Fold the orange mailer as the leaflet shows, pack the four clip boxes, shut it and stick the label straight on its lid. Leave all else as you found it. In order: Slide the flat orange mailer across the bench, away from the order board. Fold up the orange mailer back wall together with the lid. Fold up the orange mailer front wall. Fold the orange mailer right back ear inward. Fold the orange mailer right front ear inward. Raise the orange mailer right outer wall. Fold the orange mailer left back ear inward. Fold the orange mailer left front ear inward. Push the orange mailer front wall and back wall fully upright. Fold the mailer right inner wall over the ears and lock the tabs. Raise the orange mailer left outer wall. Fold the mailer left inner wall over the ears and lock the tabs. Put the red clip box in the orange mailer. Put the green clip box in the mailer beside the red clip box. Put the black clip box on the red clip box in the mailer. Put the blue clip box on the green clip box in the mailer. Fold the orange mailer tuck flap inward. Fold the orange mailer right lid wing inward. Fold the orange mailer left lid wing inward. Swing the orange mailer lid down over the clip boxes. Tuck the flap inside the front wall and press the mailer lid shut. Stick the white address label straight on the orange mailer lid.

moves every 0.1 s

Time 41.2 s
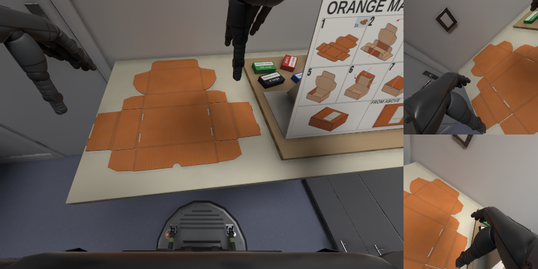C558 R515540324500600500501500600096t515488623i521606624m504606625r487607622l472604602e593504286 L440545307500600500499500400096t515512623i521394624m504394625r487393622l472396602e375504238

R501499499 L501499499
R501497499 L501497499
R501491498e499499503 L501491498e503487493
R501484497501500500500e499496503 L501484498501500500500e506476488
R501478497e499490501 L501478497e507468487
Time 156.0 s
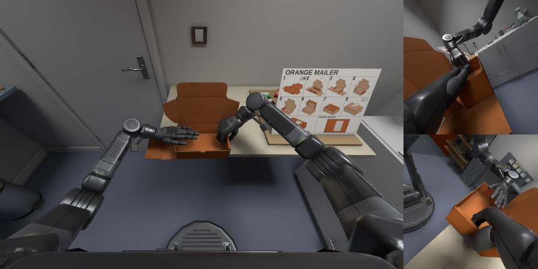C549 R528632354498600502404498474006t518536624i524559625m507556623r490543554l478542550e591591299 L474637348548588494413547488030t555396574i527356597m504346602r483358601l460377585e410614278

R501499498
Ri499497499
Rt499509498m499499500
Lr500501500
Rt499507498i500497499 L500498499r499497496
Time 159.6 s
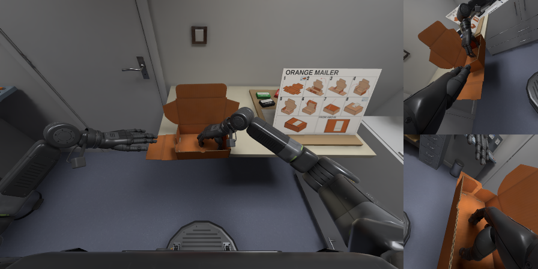C549 R510636349500600500405500531066t515506624i524586625m506586625r490540566l479539560e591598294 L432621329509599505414511449030t555396574i527356597m504346602r483358601l460377585e375595249

hold
Rm500501501
Rt500503500 L501500502
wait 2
Rt500504500
Rm500502501
Ri499500500 Lt504506502m500510510r501500500l503505506
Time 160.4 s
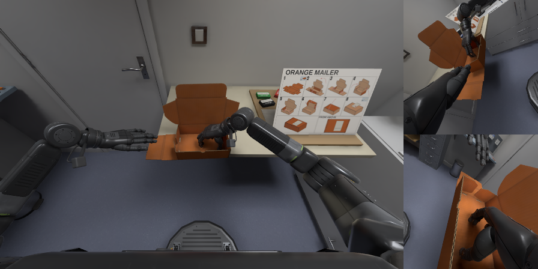C549 R510637349500600500405499531066t515506624i524587625m506586625r490540566l479539560e591598294 L432621329509599505414511449030t555396574i527356597m504347602r483358601l460378586e375595249

Rt500504501 Lt502507503m500513512r503509509l504503504
Lt502507502m499513512r503512511l504503504
Rt500504501 Lt502507499m499514510r501513511l500506506
Lt502507498m498515509r498514510l494512509
Rt500504500 Lt500507497m497516509r494515509l493512509
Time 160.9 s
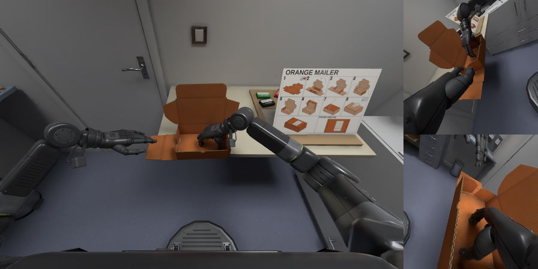C549 R510636349500600500405500531065t515506625i523587625m506586625r490540566l479539560e591598294 L432621329509599505414511449029t558408575i527356597m503371621r484377617l460389597e375595249

Rt500503500i500499500m500499501 Lt497505498m499516507r495516508l494513508
Rt500506500i500496500m500497500r500500499l500500498 Lt495503499m501516506r498516507l495514507
Rt500509500i500495500m500496500r500500497 Lt496502501m503517505r501516506l497514506
Rt500508500i500497500l501500497 Lt497502502m502517504r502516505l500514505
Rt500506500i500499500m500498500r500500497 Lt498502504m501517503r502517504l503513504
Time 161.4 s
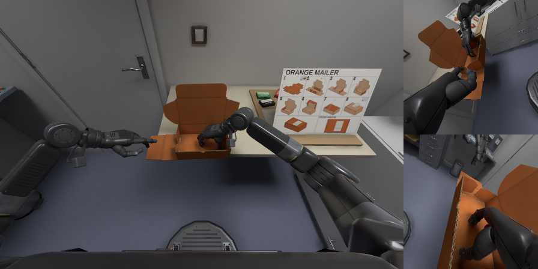C549 R510636349500600500405500531064t515506625i523584625m506586625r491540563l479539557e591598294 L432621329509599505414511449022t552412575i527356597m504395630r481401627l454409607e375595249

Rt500505500i500501500r500500497l501500497 Lt498502504m500517501r502517503l504513503
Rt500504500m500499500l500501498 Lt498501503m500517500r502517501l505513502
Rt500503500r499501499 L503503496499497501500t498501502m500517499r503517500l505513501
Rm500500501r499501501l500501501 L509513484498491502500m500516498r503517499l505513500
Rt500502500i500502500r500500502l500500502 L514522474498486503500t498501501m500516497r502517498l505512499
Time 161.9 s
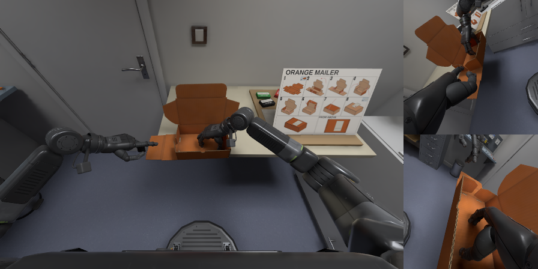C549 R510636349500600500405500531064t515506624i523584625m507585625r490541561l479540555e591598294 L434625324507600504419508442009t549415579i527356597m504425630r486431630l461433610e375595246

Rr500500502 L517526469498484503500t498501502m501516496r502516497l505511498
Rr500500502l500499502 L517527471499483502500m501515495r502516496l504511497
L516528474499484502500t499500501m500515494r502516495l503511497
L515530478499485501500t499500501m500514493r502515494l503510496
Rr500500501 L514530487500488500500m500514492r502515493l503510495
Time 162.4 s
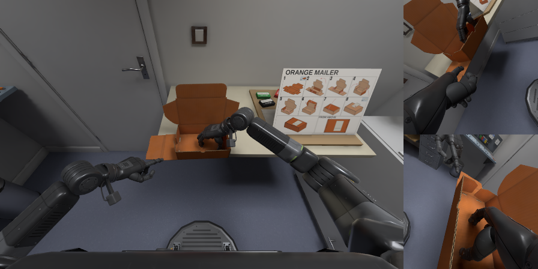C549 R510636349500600500405499531065t515506624i523586625m506586625r490541564l479539558e591598294 L440638311503600504437505423000t547415581i527356597m505448622r489455623l467448606e379601229

Rl500500501 L512531495502491499500m500513491r502513492l503509495
L510530501502492499500m501512490r502509493l503509494
L509525506502493499500t500500499m500511490r501506495l504509493
L506515513t501499498m500510489r500504495l505509493
L502506520t502499498m500509489r500503496l504508492
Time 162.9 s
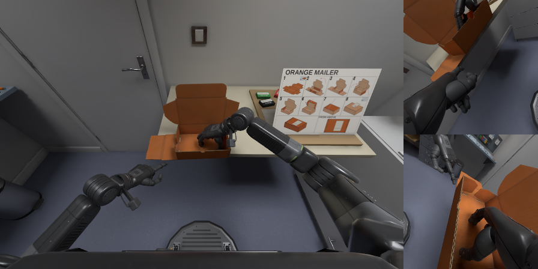C549 R510636349500600500405499531065t515506624i523586625m506586625r490541564l478539559e591598294 L445651312505600507448508415000t547415581i527356597m505467606r491470613l474463596e390611223

L499502522t503499498m500507490r500503496l503508492
Rr500500501 L499499519t502499498m500504492r501503496l503507491
L498492512t498502502i499499499m500502494r501502496l502506491
L497487507499502501500t490503507i498498498m500500495r501502496l500504493
L496484505498503502500t489503507i497497497m500500495r500501496l499502494
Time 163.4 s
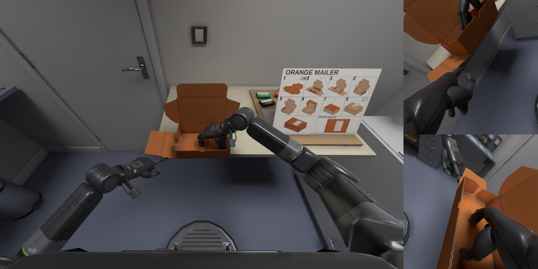C549 R510636349500600501405499531064t515507624i523586625m506586625r490541565l478539559e591598294 L444649320503600506446506416000t543416584i527357598m505474592r492474605l478475581e389612231

L496482506497504502500t490502505i497497496m500500495r500501496l499501495
L497480508496505502500t493501502i497497495m500499495r500501496l499500496
L499478510495506502500t496500501i498496494m500499496r500502495l499500496
L501477512495508503500i500496494m500499496r500502495l499500496
L504476513496510503500i502496494m500499495r500501495l499500496
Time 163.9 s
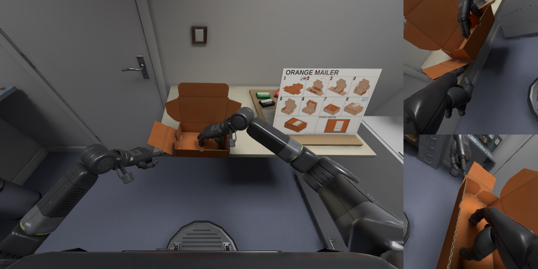C549 R510636349500600501405499531064t515507624i523586625m506586625r490541565l478539559e591598294 L443639324498600498436497423000t534417587i525358599m505473584r492477597l476475574e385608244

L507478514497512502500i504496494r500501495l499499496e502496533
L510481515499514500500i505496494m500498496r500500496l499499496
L514487514501515498500i506496494m500498496r500500495l500499496
L513491512502513498500i505496494m500498496r500500495l500499496
Li503496494m500498496r500500495l500498496
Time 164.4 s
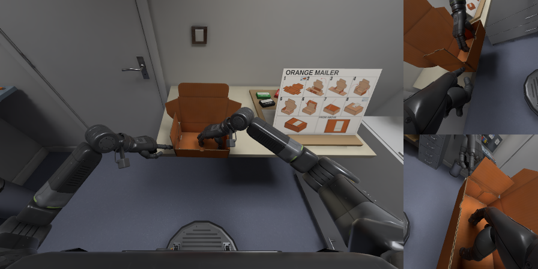C549 R510637349500600500405500531064t515507624i523586625m506586625r490541565l478539559e591598293 L447632330497600498421496439000t534417587i529359600m505470578r492477590l475474568e387607258

Li500495494m500498496r500500495l500498497
L502499500500501499500i497495494m500498496r500500495l500498497
L502499500i494495494m500498496r500500495l500498496
Li495496494m500497496r500499495
L500500497500498501500i497496494m500497497r500499496l500498497
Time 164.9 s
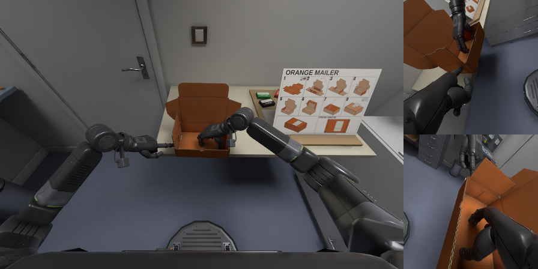C549 R510637349500600500405500531064t515507624i523586625m506586625r490541565l478539559e591598294 L448632330498600498420497441000t534417587i523355595m505467571r492477582l474470561e387607258

L495502489499493502500i502496494m500497497r500499496l500497497
L491503480499491502500i508496494m500497497r500499496l500497497
L489503474499492502500i512497494m500497497r500499496l500497497
L487499472499495502500i512497494m500497497r500498496l500497497
L484496472498499501500i510497494m500497497r500498496l500497497
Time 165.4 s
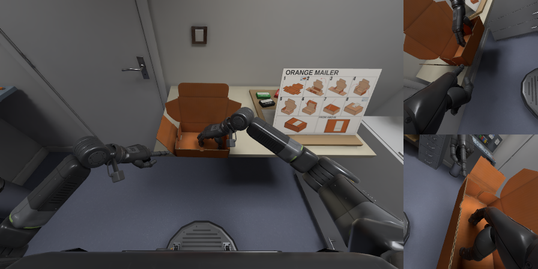C549 R510637349500600500405499531064t515507624i523586625m506586625r490541565l478539559e591598294 L442632319495600496428494431000t534417587i534352591m505461565r492474574l474465556e382604247

L477491478499504501500i501497495r500498496
L467485489499509501500i494501502r500498496e478471482
L461479501499512500500i491504507r500498496l501499500e481471492
L458476509499514500500i494506508r500498496e484473501
L461475517500515500500i497504505r499498496
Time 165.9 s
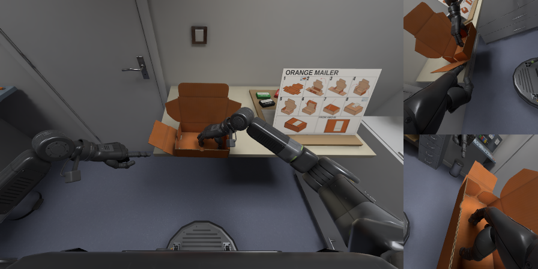C549 R510637349500600501405499531064t515507624i523586625m506586625r490541565l478539559e591598294 L425625316494600496418493444000t534417587i528355595m505460564r492471568l475463555e371590240

L472476530500516499500r499498496l501500500
L482477540500517498500r499497497
L487477545501517498500r500497497
L492481539501514499500r500497497
L497488522501508500500r500497497
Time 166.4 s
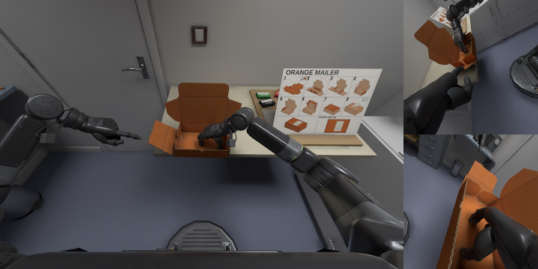C549 R510636349500600500405500531064t515507624i523586625m506586625r490541565l478539559e591598293 L414613336497600498404496471000t534417587i527357597m505460564r491466562l476463555e374587261

L500495507r500497497
Lr500497497
hold
hold
Lt500500499
Lt501504506i499503504m500501502
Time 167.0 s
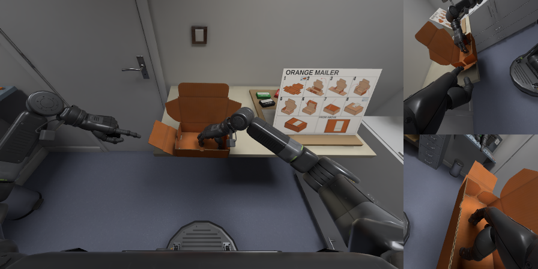C549 R510636349500600500405500531064t515507624i523586625m506586625r490541565l478539559e591598294 L414612336496600499404496472000t534417587i527357597m505460564r491463559l476463555e374587263

Lt500521524i499513514m500501520r500499501
Lt492560539i498523520m500481549r500499503l501499501
Lt486575531i498531522m501451556r500498506l502499503
Lt485567512i498521513m501440538r500498506l503499504
Lt487543497i499515507m501457512l502498504
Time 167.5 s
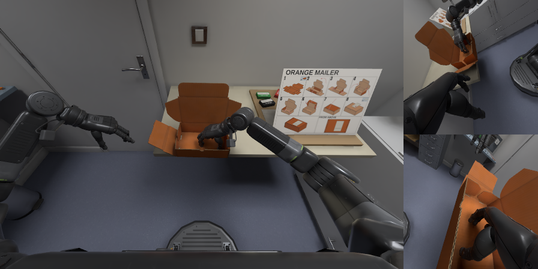C549 R510636349500600500405500531064t515507624i523586625m506586625r490541565l478539559e591598294 L414612336496600499404496472083t521498627i524389622m506410626r491461565l478462558e375587263

Lm501475500
Ll500499501
hold
Lm500499500
Lt500501500
hold
L503501501500500497500t500491501i500509501m500504500
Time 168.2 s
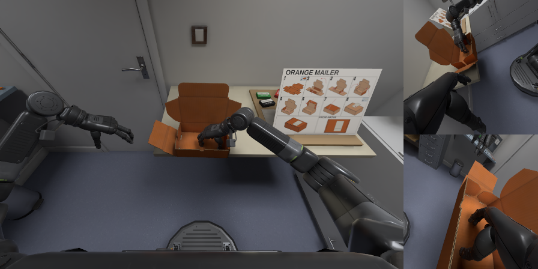C549 R510636349500600500405500531064t515507624i523586625m506586625r490541565l478539559e591598294 L414612336496600499404496472096t515512623i524394624m507394625r491460566l478461560e374587263

L507504503502502491500t500488501i500514501m500510500
L510507505503503485500t500486501i500514501m500512500
L511508505503503483500i500512500m500512500
L511508505504503483500t500494501i500512500m500512500
L512509505504504483500t500499498i500511500m500512500
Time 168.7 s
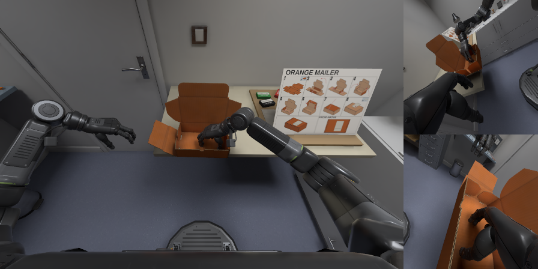C549 R510636349500600500405500531064t515507624i523586625m506586625r490541565l478539559e591598294 L419616338521598503405521476068t515495626i524415625m506410625r491460566l478461560e378594262

L512509505504504483500t500499498i500512500m500512500
L512509506503504483500t500493499i500505500m500512500
L512509506503503483500t500489500i500505500m500505500
L512509506504504483500t500488500m500505500
L513511506504504483500t500497500i500501500m500501500
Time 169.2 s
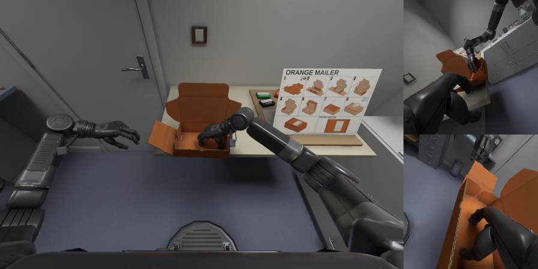C549 R510636349500600500405499531064t515507624i523586625m506586625r490541565l478539559e591598294 L426620341550586507415551485045t515486624i524427625m506425625r491460566l478461560e386603263

L514512508503504484500t500490499i499507499m500508498r499499499l500500499
L515516511503504484500t500498500i500501500m500502500r499500500l501500500
L517523515503504485500t500496500r500500501
L520528518502504488500
L521531520501504492500m500499500
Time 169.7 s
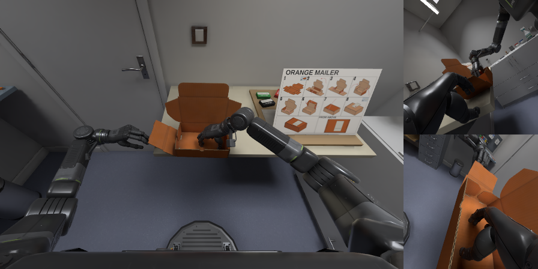C549 R510636349500600500405500531064t515507624i523586625m506586625r490541565l478539559e591598294 L435630348573568506432573494037t515480624i524428625m506428625r490460566l479461560e399610273

L519522518500504495500
L518500512500503499500
L516480507500502502500
L516473503500502503500
L519474502500503502500
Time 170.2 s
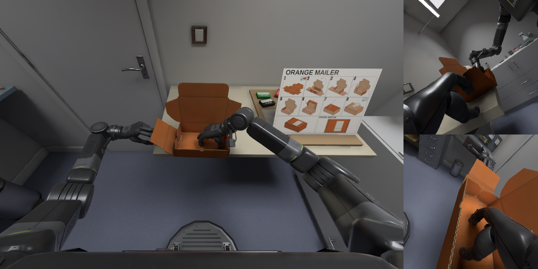C549 R510636349500600500405500531064t515507624i523586625m506586625r490541565l478539559e591598293 L444629354575566502434575498037t515479624i524428625m506428625r490460566l479461560e405608282

L523477502500503501500
L526479501500503501500
L528482500500503500500
L529485500500502500500m500499500
L529488499
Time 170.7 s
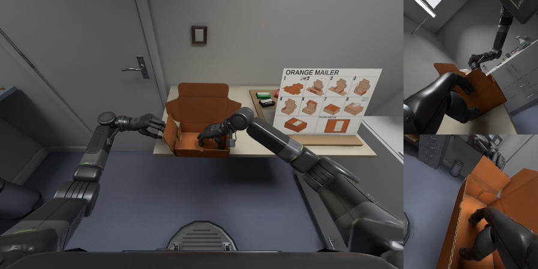C549 R510636349500600500405500531064t515507624i523586625m506586625r490541565l478539559e591598293 L457619354574567498433574501036t515479624i524428625m506428625r490460566l479461560e409609283

L527491499500501502500
L524494499500501505500
L521496500501500509500e498497502
L519499499501499514500i500499500
L518502499501500518500
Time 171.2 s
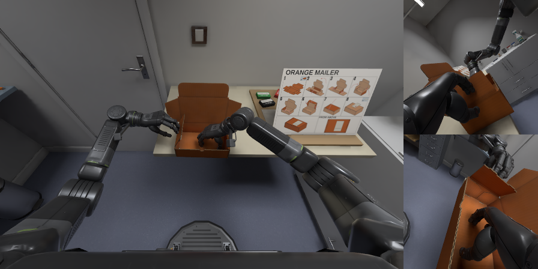C549 R510637349500600500405500531064t515507624i523586625m506585625r490541565l478539559e591598293 L469617354565576498424565502036t515479624i524430625m506428625r490460566l479461560e410609285

L517504500500500519500i500496501
L515507500500500519500m500499501
L512509500500501519500i500495501
L509510500501503518500i500495500
L507511500501506516500i500499500
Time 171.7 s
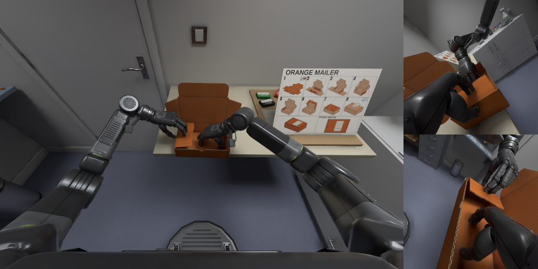C549 R509637349500600500405499531064t515507624i523586625m506586625r490541565l478539559e591598294 L474621354536593498407536505037t515479624i524426626m506428625r490460566l479461560e410604290

L506511499501507515500i500501500m500498501
L503509499501505514500i500502500
L502507499501502512500
L501506500501500511500
L501506500501500509500
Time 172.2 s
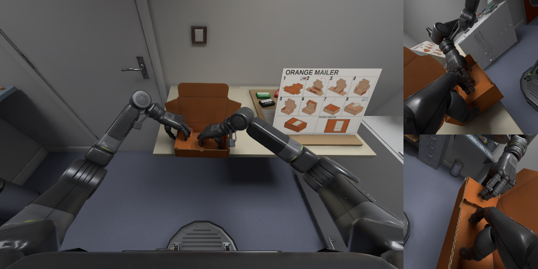C549 R509637349500600500405499531064t515507624i523586625m506586625r490541565l478539559e591598294 L475625353515599498402515512038t515479624i524427626m506426626r490460566l479461560e412600295

L500503500501500505500
hold
Li500501500m500501500
hold
L500502500500500503500t500496500
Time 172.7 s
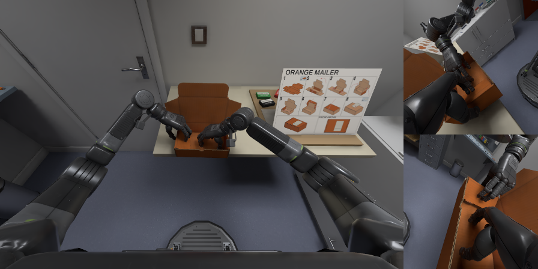C549 R509637349500600500405499531064t515507624i523586625m506586625r490541565l478539559e590598294 L475626354508600499401509512038t515479624i524427625m506426626r490460566l479461560e412600296

L501503500501502510500t500495500
L502504501502503516500
L502505502503503518500t499496500
L502505502503503518500t500498499i500502499m500502499
L503505501503504518500t500494498i500504499m500504498r500500499l500500499
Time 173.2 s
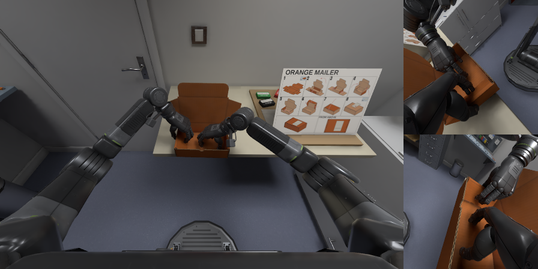C549 R509637349500600500405499531064t515507624i523586625m506586625r490541565l478539559e590598294 L475628354484599503403484516032t515474624i524428625m506427626r490460566l479461560e416595301

L502506501503504517500t500494499i500505500m500504499r500499498l500500498
L501510501502502513500
L500513501502501509500t500493499m500502500r500500498l500500498
L499510500501501505500t500491498i499504499m500503499r500500498
L497508500
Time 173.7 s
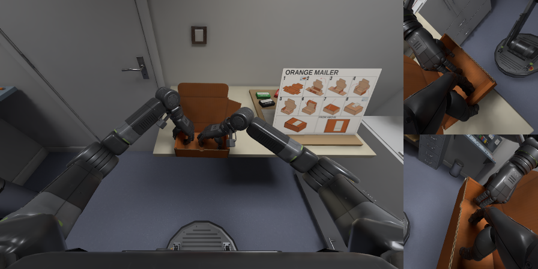C549 R509637349500600501405499531063t515508624i523586625m506586625r490541565l478539559e590598294 L474632355464593508409463519028t516474624i524429625m506431624r490459563l479461557e420593305

L496508500t499488497i499506498m500504499r500499498l500499499
L495509500t499487497i499507499l500499499
L494509500
Lt500485496i499508499m500505499l500500499
L494509500
Lt500483496i499509498m500507499r499500499
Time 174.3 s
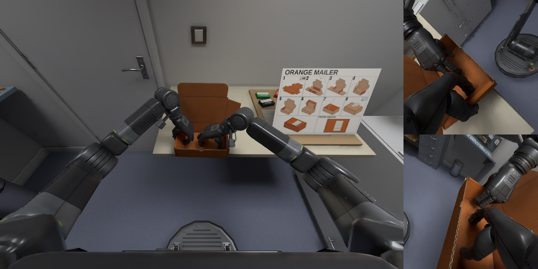C549 R509637349499600501405499531063t515508624i523586625m506587625r490541565l478539559e590598294 L474632355465593508409464519027t516472624i523429625m506431624r490459561l478460555e419593304

L494509500
Lt501482495i499510498r500500498l501500499
L494509500500500503500t501481494i499511498m500508498
L494509500500500504500t501480494m500509498
Lt501479494i499512498l500499499
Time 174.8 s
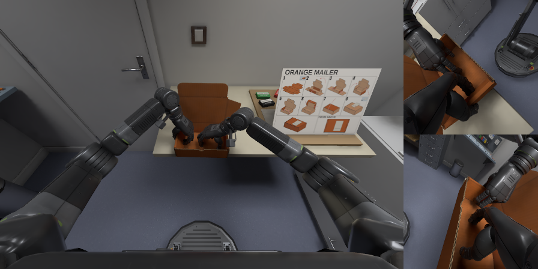C549 R509636349499600501405499531063t515508624i523586625m506587625r490541565l478539559e590598294 L474632355464593508409463519026t516471623i524430625m506432624r490459560l479460554e419593304

L494509500500500504500t501478493i499513497m500510497
hold
Lt502477492i498512497m499510497r500499499
hold
Lt502478492i499510498l500500499
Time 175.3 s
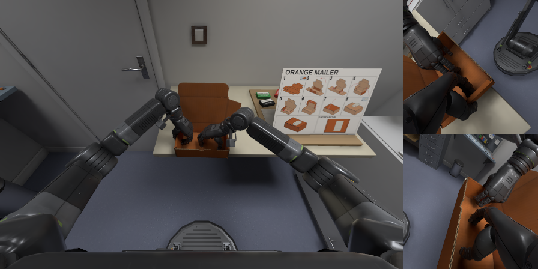C549 R509636349500600501405499531064t515508624i523586625m506586625r490541565l478539559e590598294 L473633355462592508410461519015t516466622i523435624m506437622r490458559l479459553e420593304

L499506500500500504500t502477491i499511497m500508498r499500499
L500506500501500508500t503476491i499511497m500508498
L501505500501500508500t503475490i499511497m500508498r500500499
L502504500501500503500t502476490i499510497m500507498l500500499
L501503500500500498500t502474489i498511497m499508498r500499499
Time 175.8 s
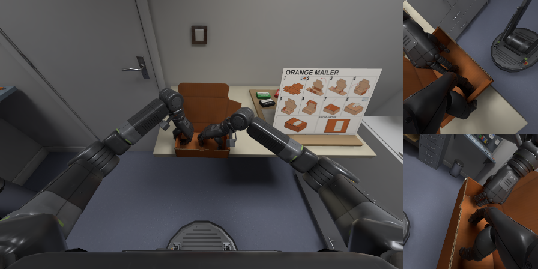C549 R510637349500600500405499531064t515507624i523586625m506586625r490541565l478539559e591598294 L472633355457590509412456518008t517463622i524439624m506440622r490458558l478459552e421592305

L501502499499500494500t502474488m499509497
L501502500498501494500t502473487i498512496r500499499
Lt503471486i499514495m500511495l500499499
L502503500500500499500
hold
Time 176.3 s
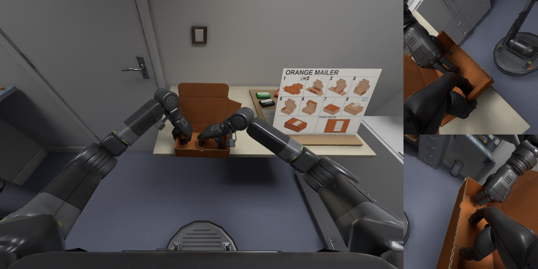C549 R510637349500600500405499531064t515507624i523586625m506586625r490541565l478539559e591598294 L472633355463593508409462519007t517462622i524440624m506441623r490457557l478458551e419593304

hold
Lt501477490i498510497m499508497r500500499
L502504499t499483494i498507499m499505499
Lt499487496i498505499m500502500
L501505500t499489497i499503499m500501500
L501505500t499491497i500502499m500499500
Lt499493498i500501500m500498501
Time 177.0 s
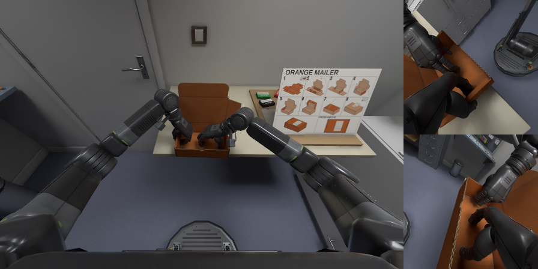C549 R509637349500600500405499531064t515507624i523586625m506586625r490541565l478539559e591598294 L472634355463593508409462518008t516463623i523440624m506442623r490457556l478458551e419594304

Lt498494498i500501500
Li500501500
Lt499495499i500501500
R502502498 Lt499489497i500503499m500502499r500500501l501500501
R502487498 L501500500t501478491i499509497m500508496l501501501
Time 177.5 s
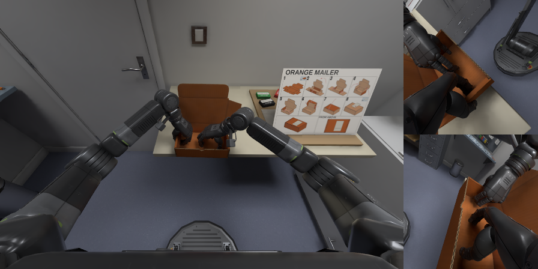C549 R510636349500600500405500531064t515508624i523586625m506586625r490541565l478539559e591598293 L472634355463593508409462518009t516463623i523439625m506440624r490457556l478458551e419594303

R501470498 L501499500500500500500t503469484i498514494m499512493
R500457499t500499500m500501500r500500501l501500501 Lm499512494
R501456498e504480512 Lt503470484i497516494m499514493r499500499l500499500
R502457497 Lt503470485l500499499
R504459495501503502500 L498499500500499501500
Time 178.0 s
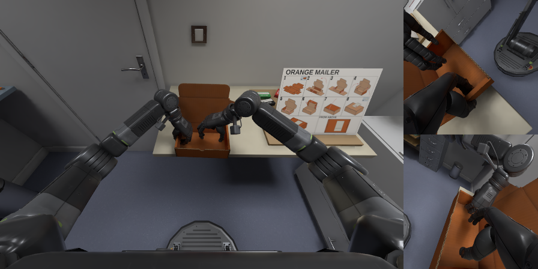C549 R510620348500600500405500531064t515507624i523586625m506587626r490541566l479539559e593590298 L472634355464593507409463518006t515461622i523440624m505441623r490457557l478458551e419594303

R510463491503508506500 L491499503
R517470486504512508500 L485499505500498501500
R521478483505514510500 L482499506501497501500
R521483482505515511500 L482499506501497501500
R520485482505515510500 L482500506501498501500
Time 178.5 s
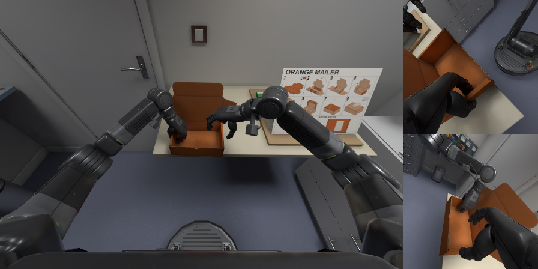C549 R518603342486599509414483549064t515507624i523586625m506587626r490541566l479539560e606589288 L466634358464593506408463515006t515461623i522440624m505441623r489457556l478458551e416593302

R517486485505513509500 L482500507500498501500
R509492491503508505500 L482499507500497501500
L484499506
R499499499 L490500503501498501500
L496500500
